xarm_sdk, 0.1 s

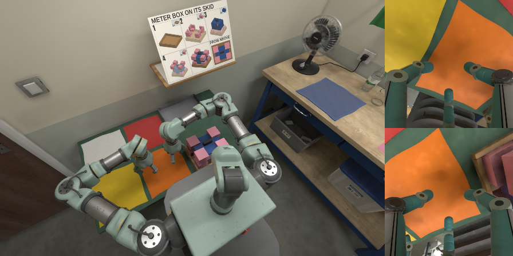R 413 -2 84, 0 -1 -100, -86 -51 1, 60, tips 0 -38 146, 33 19 147, -33 19 147. L 412 154 84, 0 0 -100, 87 -49 0, 59, tips 0 38 147, 33 -19 146, -33 -19 147. Base. Camera -52 143 993, 51 -29 -81, -49 -87 0
right.set_servo_cartesian([412.9, -2.0, 84.2, 179.6, -0.1, -59.7])
right.set_gripper_position(360)
right.move_thumb(0.0, -38.4, 146.5)
right.move_index(32.8, 18.8, 146.7)
right.move_middle(-33.0, 18.9, 146.9)
left.set_servo_cartesian([411.7, 154.1, 83.5, 180.0, 0.2, 60.4])
left.set_gripper_position(356)
left.move_thumb(0.0, 37.5, 146.6)
left.move_index(32.6, -19.1, 146.5)
left.move_middle(-32.7, -19.2, 146.8)
base.move(0.0, 0.0, 0.0)

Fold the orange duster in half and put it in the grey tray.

right.set_servo_cartesian([410.0, -2.0, 59.0, 179.7, -0.1, -59.7])
right.move_thumb(0.0, -39.1, 146.4)
right.move_index(32.6, 18.6, 146.7)
right.move_middle(-32.9, 18.8, 147.0)
left.set_servo_cartesian([408.8, 154.0, 58.2, 179.9, 0.2, 60.5])
left.set_gripper_position(355)
left.move_thumb(0.0, 37.1, 146.5)
left.move_index(32.8, -19.3, 146.5)
left.move_middle(-32.8, -19.4, 146.8)
base.move(0.0, 0.1, 0.0)
